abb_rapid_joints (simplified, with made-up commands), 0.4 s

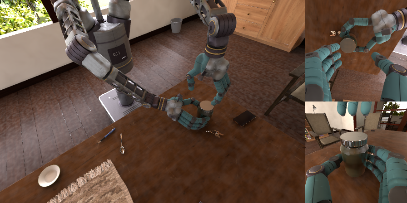R joints 16 93 19 71 123 41 -104, 948 146 67, 74 64 -21, 65 -76 -1, 85, tips 0 -62 232, 37 49 235, 0 51 234, -37 50 235. L joints 11 72 35 48 125 -74 -141, 908 162 224, -1 -1 -100, -96 -28 1, 118, tips 0 75 232, 37 -72 235, 0 -72 235, -37 -73 234. Torso joints 234. Camera 1240 -370 812, -58 34 -74, 59 81 -8
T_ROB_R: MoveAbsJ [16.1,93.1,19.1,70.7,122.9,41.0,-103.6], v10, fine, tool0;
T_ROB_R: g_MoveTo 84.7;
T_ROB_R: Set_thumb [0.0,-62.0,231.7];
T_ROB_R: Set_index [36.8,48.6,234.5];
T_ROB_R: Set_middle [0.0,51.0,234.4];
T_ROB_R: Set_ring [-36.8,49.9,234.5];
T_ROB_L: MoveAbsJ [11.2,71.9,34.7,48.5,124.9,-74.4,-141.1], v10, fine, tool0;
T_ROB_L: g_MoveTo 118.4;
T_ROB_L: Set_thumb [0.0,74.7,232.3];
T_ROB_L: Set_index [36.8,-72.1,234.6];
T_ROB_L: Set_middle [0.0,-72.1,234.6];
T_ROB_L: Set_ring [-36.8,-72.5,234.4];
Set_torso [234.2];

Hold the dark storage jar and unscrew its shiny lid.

T_ROB_R: MoveAbsJ [16.1,93.0,19.1,70.7,122.8,41.0,-103.6], v10, fine, tool0;
T_ROB_R: g_MoveTo 66.3;
T_ROB_R: Set_thumb [0.0,-34.2,226.5];
T_ROB_R: Set_index [36.9,32.4,231.2];
T_ROB_R: Set_middle [0.0,35.0,232.1];
T_ROB_R: Set_ring [-36.9,32.0,231.4];
T_ROB_L: MoveAbsJ [11.1,72.0,34.7,48.3,124.9,-74.5,-141.1], v10, fine, tool0;
T_ROB_L: g_MoveTo 119.3;
T_ROB_L: Set_thumb [0.0,75.1,232.3];
T_ROB_L: Set_index [36.9,-72.6,234.6];
T_ROB_L: Set_middle [0.0,-72.6,234.6];
T_ROB_L: Set_ring [-36.9,-73.0,234.4];
